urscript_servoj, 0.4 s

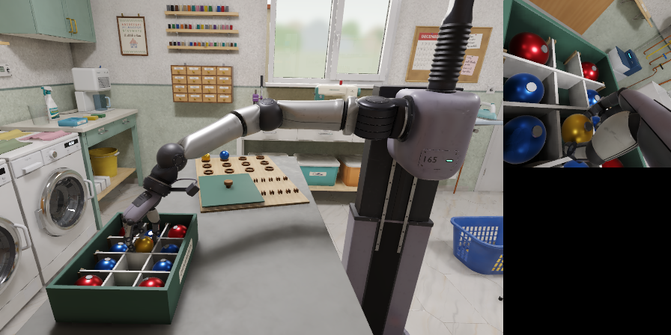R joints 77 96 82 58 -74 -37 -5, 359 -686 940, 1 2 -100, 80 -60 0, 24, tips 12 14 105, 12 65 106, 5 37 57, -8 35 51. Torso joints 825. Base. Camera 849 -371 1315, -93 -14 -34, -15 99 2
servoj([1.3520, 1.6678, 1.4392, 1.0171, -1.2951, -0.6453, -0.0791])
rq_move(178)
set_thumb([0.012, 0.014, 0.105])
set_index([0.012, 0.065, 0.106])
set_middle([0.005, 0.037, 0.057])
set_ring([-0.008, 0.035, 0.051])
set_torso([0.825])
set_base([0.000, 0.000, 0.0000])

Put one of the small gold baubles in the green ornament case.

servoj([1.3430, 1.6554, 1.4121, 1.0025, -1.2608, -0.6181, -0.0961])
rq_move(167)
set_thumb([0.012, 0.011, 0.105])
set_index([0.012, 0.068, 0.106])
